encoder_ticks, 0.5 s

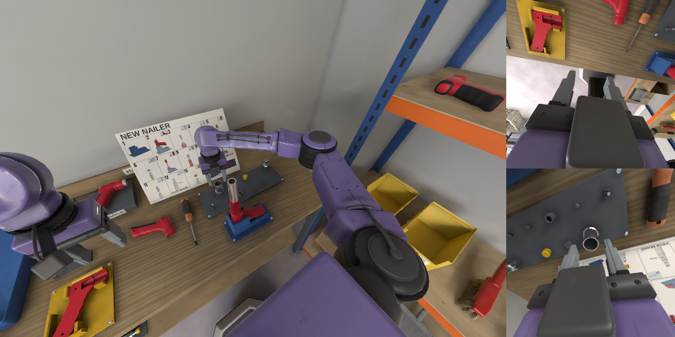R joints 90 37 87 84 -57 -105 -88, 571 -177 90, 0 0 -100, 22 98 0, 49. L joints 142 43 59 119 -25 -98 90, 399 143 252, 2 1 -100, -6 -100 -1, 56. Torso joints 704. Base. Head -34 46. Camera 117 -45 621, 57 -39 -72, -57 -82 0
3069,2472,3037,2999,1400,855,1047,49,3666,2540,2725,3402,1760,930,3071,56,704,0,0,2048,1656,2572

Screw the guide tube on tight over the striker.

3026,2464,3015,2987,1339,925,1014,49,3667,2541,2725,3403,1760,930,3072,56,704,0,0,2048,1657,2571
